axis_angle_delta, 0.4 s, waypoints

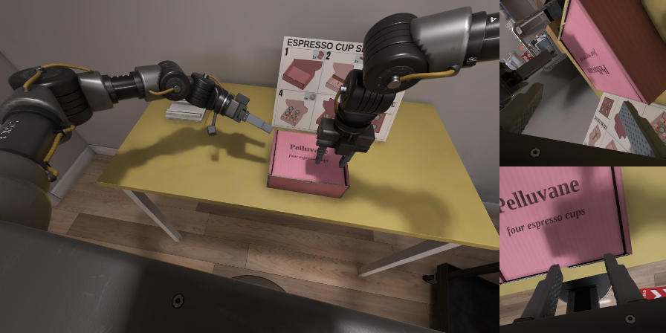R 487 -118 142, 0 0 -100, 2 -100 0, 50. L 564 67 151, -8 -92 -38, 75 19 -63, 91. Base. Camera 121 17 584, 56 12 -82, 22 -98 0

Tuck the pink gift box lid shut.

right position: -1.2 -7.6 3.0; rotation: -0.07 0.98 -0.20 0.2
left position: 0.0 0.0 0.0; rotation: 0.66 0.72 -0.21 0.1
base: 0.0 0.0 0.0
